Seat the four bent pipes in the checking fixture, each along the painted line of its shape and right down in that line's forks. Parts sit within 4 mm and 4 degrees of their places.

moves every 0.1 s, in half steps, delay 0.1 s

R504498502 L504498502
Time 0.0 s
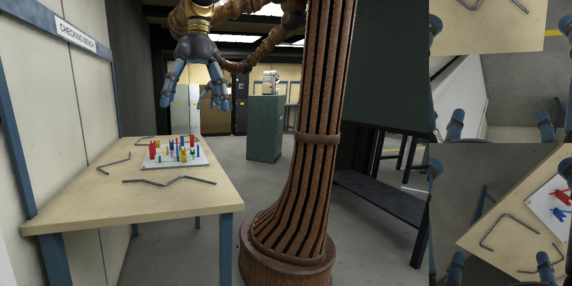C514 R500526595498600496402497479195t500390679i609500679m500609679r391500679e562454683 L485507407492600503562503578195t500610679i610500679m500390679r390500679e465431505

B501501504
B504504513
B508508526
B512512538
B515516549
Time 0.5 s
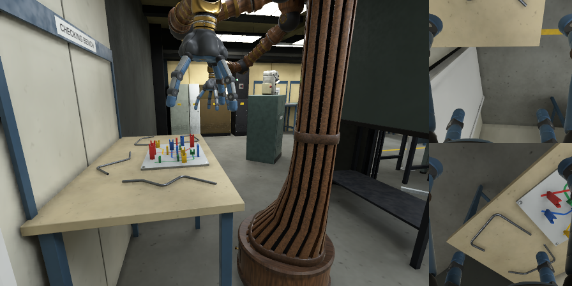C514 R493525586498600496404497472195t500390679i609500679m500609679r391500679e547454677 L493506397491600502556503583195t500610679i610500679m500390679r390500679e465431493

B517519558
B519522565
B521523570
B521524573
B521524573
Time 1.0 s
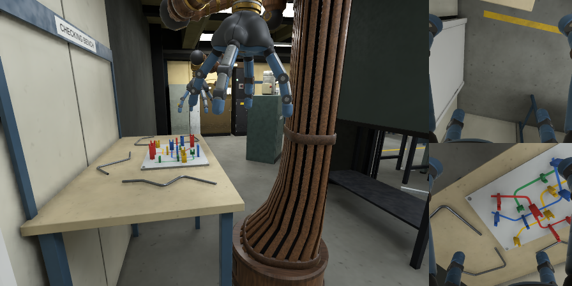C514 R472526545499600496414497448195t500390679i609500679m500609679r391500679e502454648 L520507363491600500533503594195t500610679i610500679m500390679r390500679e469431448

B520523571
B519521566
B517519560
B515516551
B512513540
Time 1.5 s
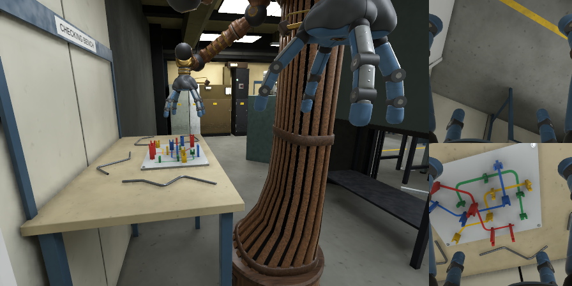C514 R463526504500600496429497429195t500390679i609500679m500609679r391500679e467454612 L553507338491600498509503600195t500610679i610500679m500390679r390500679e483431409

B509509528
B505505516
hold
hold
hold
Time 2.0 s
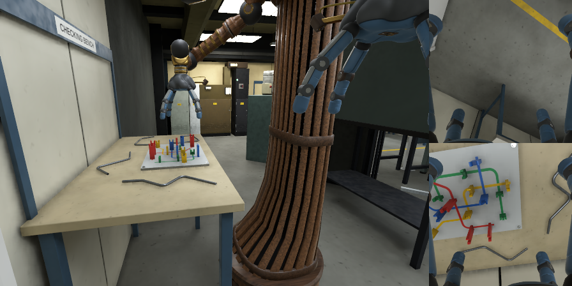C514 R462526494500600496433497425195t500390679i609500679m500609679r391500679e460454602 L562507334491600497504503600195t500610679i610500679m500390679r390500679e488431401

hold
hold
hold
Ri505500498r495500498
R502498505i517500492r483500492
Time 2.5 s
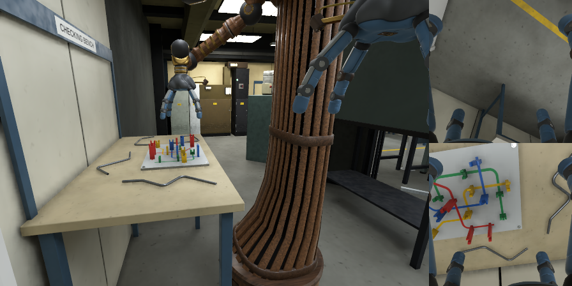C514 R462526494500600496433497425195t500390679i610500679m500609679r390500679e460454602 L562507334492600497504503600195t500610679i610500679m500390679r390500679e488431401

Ri520500490r480500490
Ri524500486r476500486
Ri518500488r482500488
Ri512500491r488500491
Ri508500494r492500494
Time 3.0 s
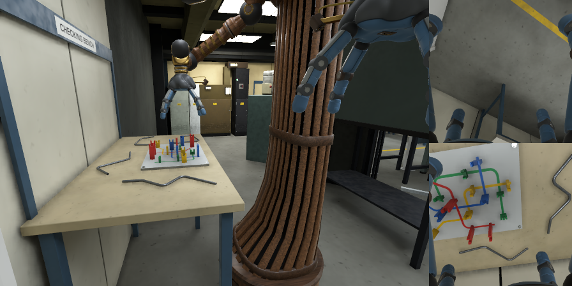C514 R462526495500600496433497425195t500390679i638500663m500609679r362500663e460454602 L562507334492600497504503600195t500610679i610500679m500390679r390500679e488431401

hold
Rt500502500i504500497m500498500r496500497
R502498512497502503500t500508500m500492500
R504498521495502507500t500512500m500488500
R505498530492502510500t500511500m500489500
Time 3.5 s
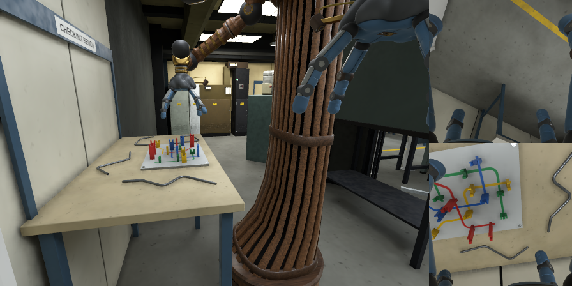C514 R462526496498600494433494426183t500399679i645500658m500601679r355500658e462454605 L562507334492600497504503600195t500610679i610500679m500390679r390500679e488431401

R504500536490504513500t500508500m500489500
R506500544487506516500t500505500m500489500
R507500551483508519500t500505500m500489500
R508500559485510522500t500506500m500489500e547504586
R508500564484510524500t500507500m500489500e552500589
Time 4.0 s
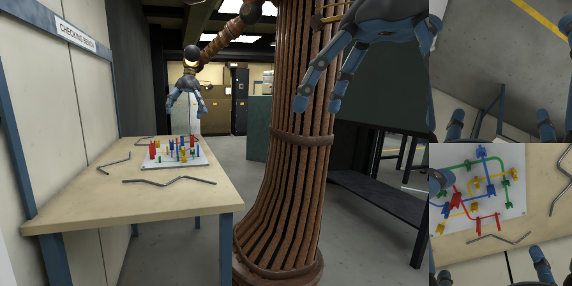C514 R463526507483597483431476432157t500409679i645500658m500586679r355500658e469456621 L562507334492600497504503600195t500610679i610500679m500390679r390500679e488431401

R508500564483510525500t500508500m500489500e560498590
R510500565484510528500t500508500m500489500
R510500565486510529500t500508500m500489500
R508502564487510527500t500508500m500488500
R506502563490510524500t500508500m500488500 L501498503
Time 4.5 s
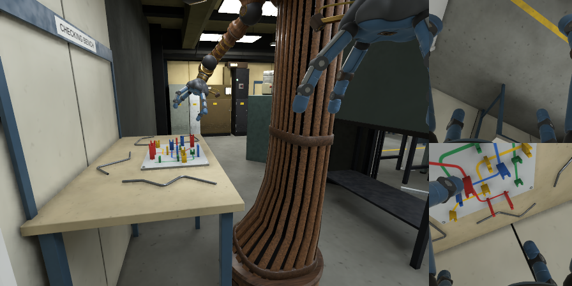C514 R464525524457586472435449444128t500421679i646500658m500569679r354500658e488456645 L562507334492600497504503600195t500610679i610500679m500390679r390500679e488431401

R506500563493512521500t500508500m500488500
R503500562497512518500t500509500m500487500
R497502559499510513500t500511500m500487500
R494500556503510510500t500512499m500487496
R492500557504512506500t500512500m500487491e522482524
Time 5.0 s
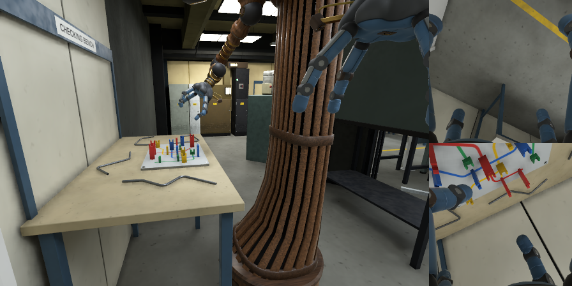C514 R464525541440576474440436453094t500436679i646500658m500550679r354500658e506454661 L562507334492600497504503600195t500610679i610500679m500390679r390500679e488431401

R487500557505512504500t500512500m500489489
R485500557506512502500t500512500m500489488
R486500559506512500500t500513494m500490492
R486498561507512499500t500512489m500496496
R485498563508512497500t500511487m500497498
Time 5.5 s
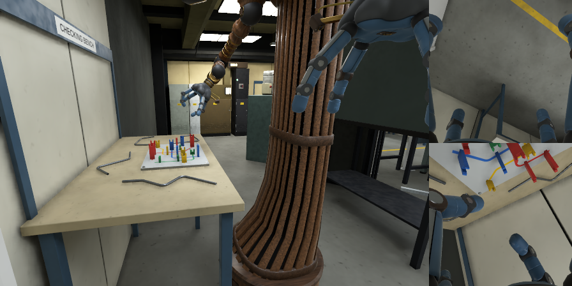C514 R459525557436575484436436457055t500457675i646500658m500532664r354500658e513448668 L562507334492600497504503600195t500610679i610500679m500390679r390500679e488431401

R486498566509512495500t500511490m500498499
R488498566510512491500t500508498m500496498e497462518
R492498566509512484500t500503502i495500504m500489494r505500504e493456517
R499498566508512480500t500495502i501500500m500499500r499500500e492448520
R509498568508512475500t500499497e490442520
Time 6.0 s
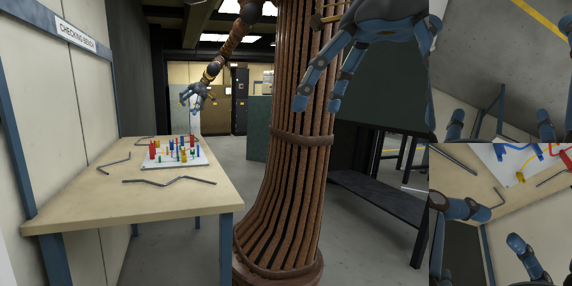C514 R456525578444583499424449460036t500468667i643500660m500524660r357500660e515434676 L562506334492600497504503600195t500610679i610500679m500390679r390500679e488431401

R520496567506512470500t500502496e493436521
R532496565502512468500t500504497e500432522
R541498562500510468500t500503499m500501501
R547498558500508468500
R535498558498510467500
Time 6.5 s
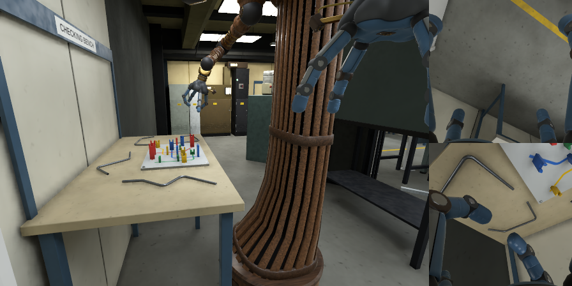C514 R465525594468595505410471467038t500470663i646500657m500528663r354500657e516419681 L562506334492600497504503600195t500610679i610500679m500390679r390500679e488431401

R518500555496510468500
R507500551494508472500
R503500546495506476500
R502500538495504481500
R502502527495504485500e486472497
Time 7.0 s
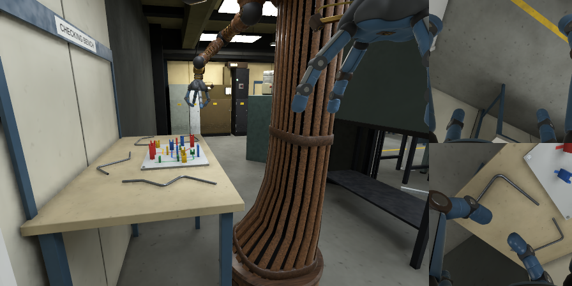C514 R469526609495600502403496475038t500471663i646500657m500529663r354500657e517400684 L562506334492600497504503600195t500610679i610500679m500390679r390500679e488431401

R501508518e490486498
R502514512500502496500
R502518505499500497500
R502516501
R502510501500500500500
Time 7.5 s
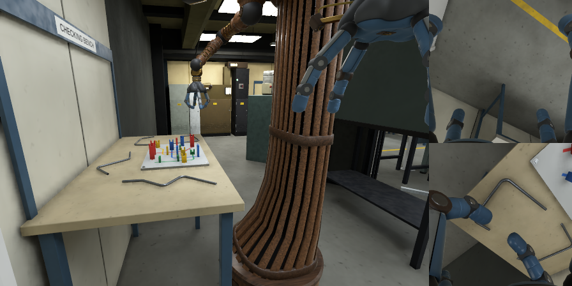C514 R469529611500600500403500476038t500471663i646500657m500529663r354500657e516399684 L562506334492600497504503600195t500610679i610500679m500390679r390500679e488431401

R503504499
R503502499
hold
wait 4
R504498500
hold
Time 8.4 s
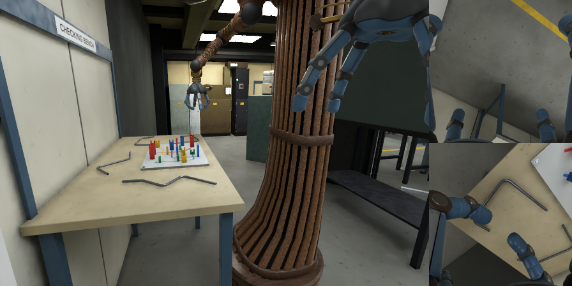C514 R469531611500600500403500476038t500471663i646500657m500529663r354500657e516401684 L562506334492600497504503600195t500610679i610500679m500390679r390500679e488431401

hold
hold
L502502501
R503508499e496508498 L502508501e498510504
R503520499e496520498 L503520499e497520501
R502530501e496532498 L503530499e497532501
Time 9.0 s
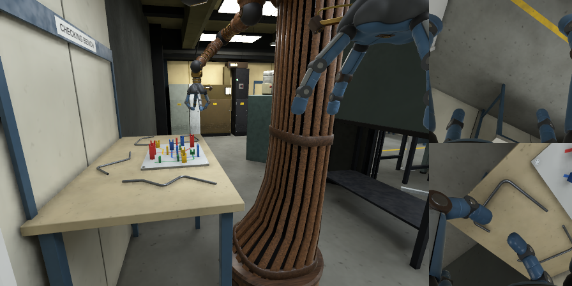C514 R470533611500600500403500476038t500471663i646500657m500529663r354500657e516403684 L562509334492600497504503600195t500610679i610500679m500390679r390500679e488434401

R502536501e496540498 L502538501e499540502
R503546499e496548498 L502546501e498544504
R503552499e494552498 L503552499e500548504
R502544501e496546498 L503546499e500544504
R502534501e496538498 L504538502e499536502
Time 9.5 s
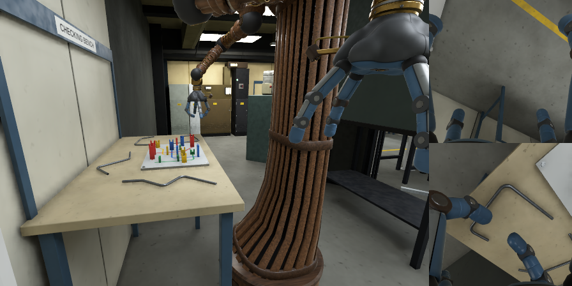C514 R470546611500600500403500476038t500471663i646500657m500529663r354500657e516416684 L562522334492600497504503600195t500610679i610500679m500390679r390500679e488446402

R502536501e496538498 L504536502e497536503
R502540501e496540498 L504540502e498540504
R502534501e496536498 L502534501e498536504
R503530499e496532498 L503532499e497534501
R503534499e496538498 L503536499e497538501
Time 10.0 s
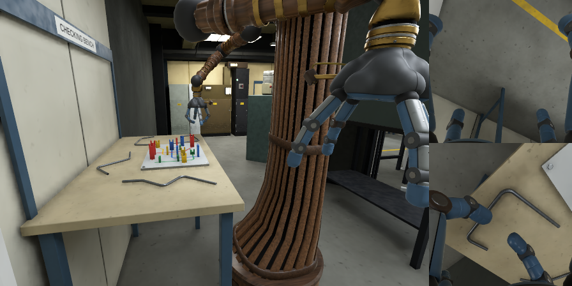C514 R470555611500600500403500476038t500471663i646500657m500529663r354500657e516424684 L562531335492600497504503600195t500610679i610500679m500390679r390500679e488454402

R503540499e496542498 L503540499e499542502
R502540501e496542498 L502540501e498540504
R502538501e496540498 L502540501e498538504
R502534501e496536498 L502534501e497536501
R502538501e496540498 L502538501e497538501
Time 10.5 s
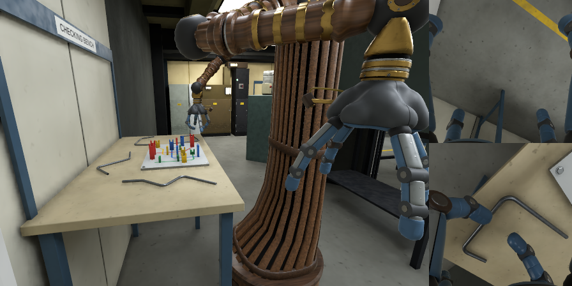C514 R470566611500600500403500476038t500471663i646500657m500529663r354500657e516435684 L562542334492600497504503600195t500610679i610500679m500390679r390500679e488465402

R503540499e496544498 L503542499e499542502
R503538499e496540498 L503540499e499540502
R502536501e496538498 L502536501e499538502
R502532501e496536498 L502532501e497536501
R502522501e498528499 L503524499e496530500
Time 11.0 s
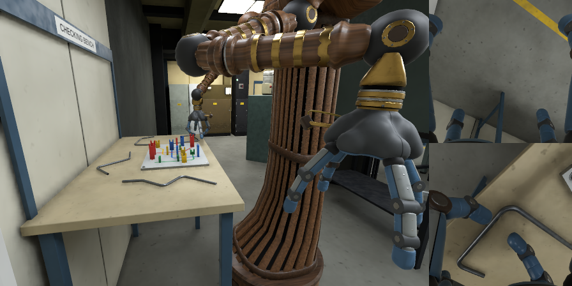C514 R470577611500600500403500476038t500471663i646500657m500529663r354500657e516446684 L562553335492600497504503600195t500610679i610500679m500390679r390500679e488476401

R503510499e496514498 L503512499e497516501
R503502499
hold
L502502501
hold
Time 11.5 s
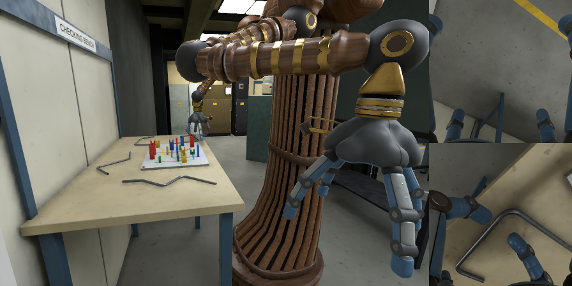C514 R470579611500600500403500476038t500471663i646500657m500529663r354500657e516449684 L562555334492600497504503600195t500610679i610500679m500390679r390500679e488480401

hold
R503502499
R503506497
R505510498
R505510498
R505510498500502500500
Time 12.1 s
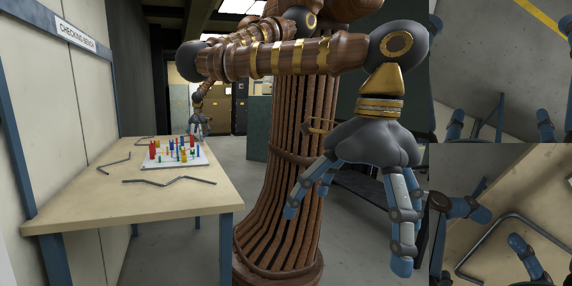C514 R470581611500600500403500476038t500471663i646500657m500529663r354500657e516451684 L562555334492600497504503600195t500610679i610500679m500390679r390500679e488480401

R503510499
R503510499
R503510499
R503510499
R502510501
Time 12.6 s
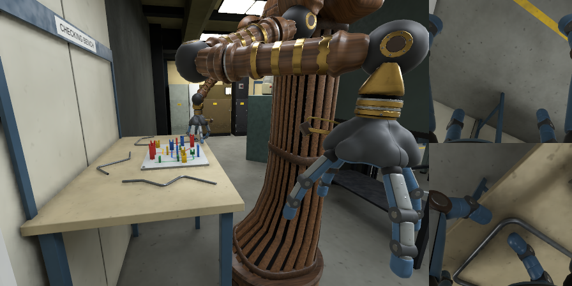C514 R471584610500600500403500477038t500471663i646500657m500529663r354500657e516454683 L562555334492600497504503600195t500610679i610500679m500390679r390500679e488480401

R502510501
R502510501
R503510499
R502498501
Rm500501501
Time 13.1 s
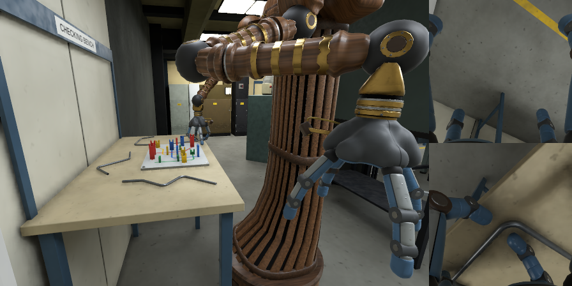C514 R471585611500600500403500477037t500471662i646500657m500528662r354500657e516455683 L562555334492600497504503600195t500610679i610500679m500390679r390500679e488480401

hold
R503500499
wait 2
R503500499t500504500m500497500
Rt500505500m500495500
R503500499
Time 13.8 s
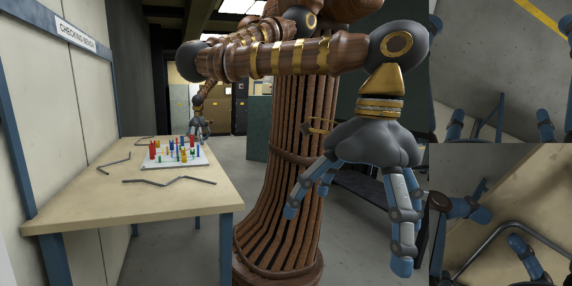C514 R471586610500600500403500477034t500473663i646500657m500527663r354500657e516456683 L562555334492600497504503600195t500610679i610500679m500390679r390500679e488480401

Rt500504500m500495500
Rt500504500m500496500
Rt500504500m500496500
Rt500504500m500496500
Rt500504501m500496501
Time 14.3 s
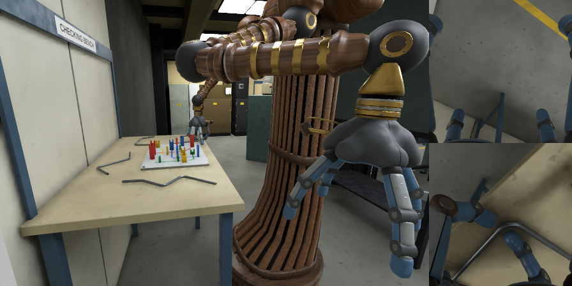C514 R471586610500600500403500477021t500480662i646500657m500520662r354500657e516456683 L562555334492600497504503600195t500610679i610500679m500390679r390500679e488480401

Rt500504501m500496501
Rt500504500m500496500
Rt500505500m500495500
Rt500505500m500495500
Rt500505500m500495500
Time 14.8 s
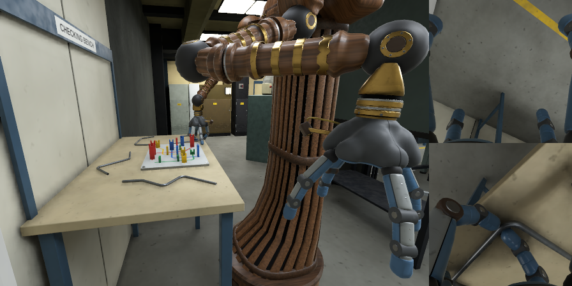C514 R471586610500600500403500477009t500486663i646500657m500515663r354500657e516456683 L562555334492600497504503600195t500610679i610500679m500390679r390500679e488480401

Rt500502498i499500501m500496497r501500501
Rt500508493i494500505m500487489r506500505
Rt500513487i493500506m500479480r507500506
Rt500515487i492500506m500477479r508500506
Ri492500506m500477480r508500506
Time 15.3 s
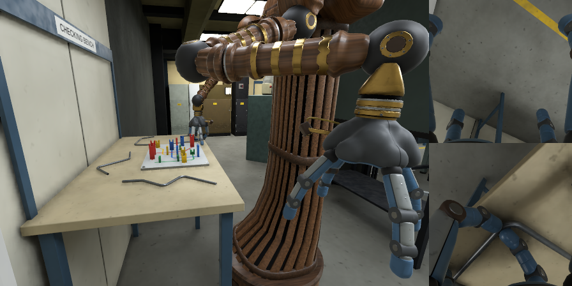C514 R471586610500600500403500477002t500490661i642500661m500512661r358500661e516456683 L562555334492600497504503600195t500610679i610500679m500390679r390500679e488480401

Ri505500495r495500495
Ri505500495r495500495
hold
Ri500500499r500500499
Ri498500501r502500501
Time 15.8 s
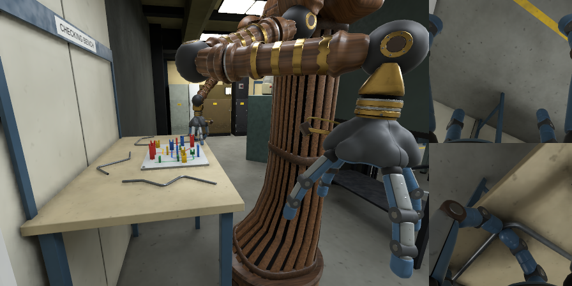C514 R471586610500600500403500477002t500490661i643500659m500511661r357500659e516456683 L562555334492600497504503600195t500610679i610500679m500390679r390500679e488480401

Ri497500501r503500502
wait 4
R503494499
R503486499
R502466501
R501446498
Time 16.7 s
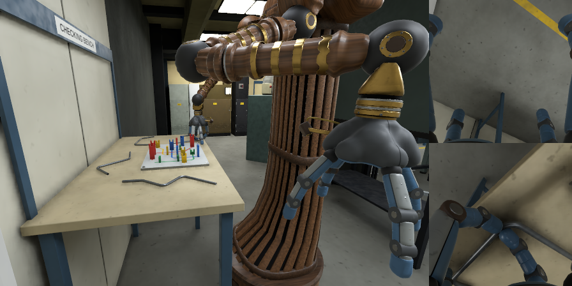C514 R471584610500600500403500477002t500490661i638500662m500511662r360500661e516455683 L562555335492600497504503600195t500610679i610500679m500390679r390500679e488480401

R502426486
R505412467501502503500e487446499
R503410441e465458490
R499416419501504503500e442478478
R488434404501504503500e419500467
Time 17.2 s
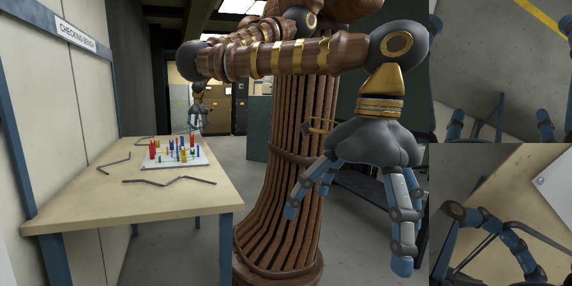C514 R471562600498600500402499479002t500490661i638500662m500512662r360500661e514442683 L562555335492600497504503600195t500610679i610500679m500390679r390500679e488480401

R474452394500504504500e401518453
R479474388500506504500e390538437
R489490385500506504500e389548428
R501498386500504504500e393556417
R512498386500504504500e399554409
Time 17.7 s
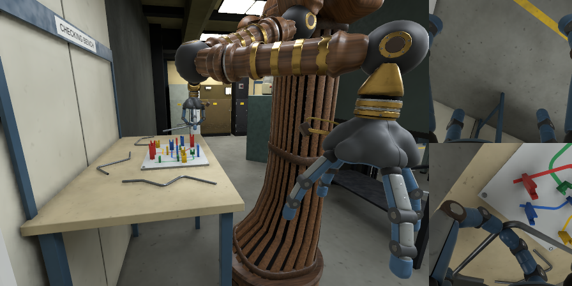C514 R466553570495600502401495484002t500490661i638500662m500512662r360500661e487448669 L562555334492600497504503600195t500610679i610500679m500390679r390500679e488480401

R524498389500504504500e409556406
R530500396500504506500e418552399
R530500400500504506500
R528498401500504504500
R519498400500504504500e440542382
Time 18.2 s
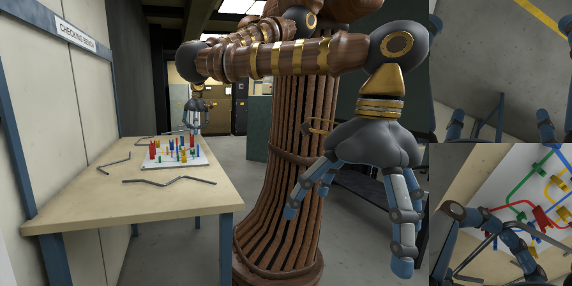C514 R472553537491600503401491489002t500490661i638500662m500512662r360500661e459466636 L562555334492600497504503600195t500610679i610500679m500390679r390500679e488480401

R511500399500504506500e447534381
R507502395500506506500e455532378
R508506397500506504500e466530378
R507520410500504504500e479530394
R505538424498502506500e491534416
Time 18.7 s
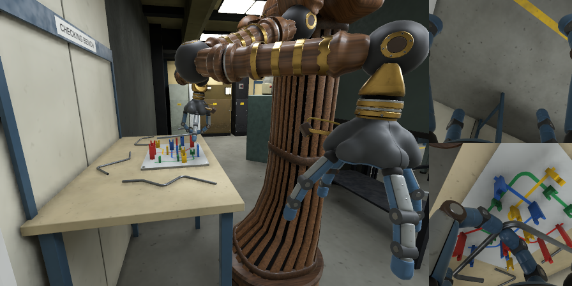C514 R474555508487599505401487494002t500490661i638500662m500512662r360500661e447475602 L562556334492600497504503600195t500610679i610500679m500390679r390500679e488480401

R503550450e500532442
R504552476
R500536494497500501500
R501520503
hold
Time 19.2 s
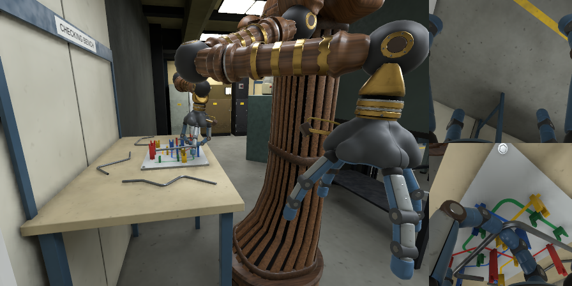C514 R474566500485599505401486495002t500490661i638500662m500512662r360500661e448482593 L562555334492600497504503600195t500610679i610500679m500390679r390500679e488480401

R501500503
hold
hold
hold
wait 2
R500498504
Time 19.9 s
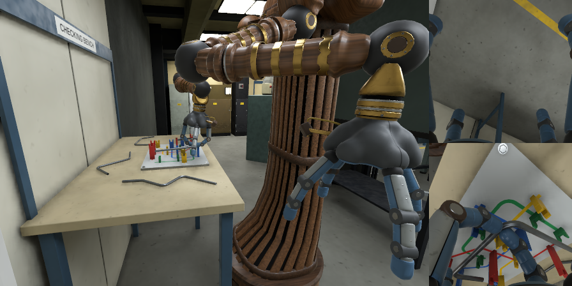C514 R474567501485599504401486495002t500490661i638500662m500512662r360500661e448482594 L562555334492600497504503600195t500610679i610500679m500390679r390500679e488480401

hold
R503498503502500501500
R503498503
hold
R499506502499500502500
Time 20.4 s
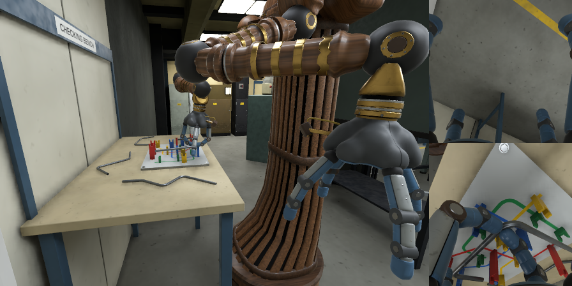C514 R474567501485599505401486495002t500490661i638500662m500512662r360500661e448482594 L562555334492600497504503600195t500610679i610500679m500390679r390500679e488480401

R497518501500500506500
R497524503499500508500
R497522501500500506500
R499516502500500504500e499502491
R501512503e499500493
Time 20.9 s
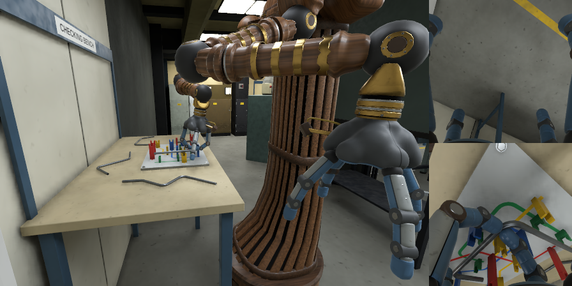C514 R473572501481598504402481495002t500490661i638500662m500512662r360500661e449485593 L562555334492600497504503600195t500610679i610500679m500390679r390500679e488480401

R501506503499500502500e501502498
Re501500498
hold
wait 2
R502500501
R502504501
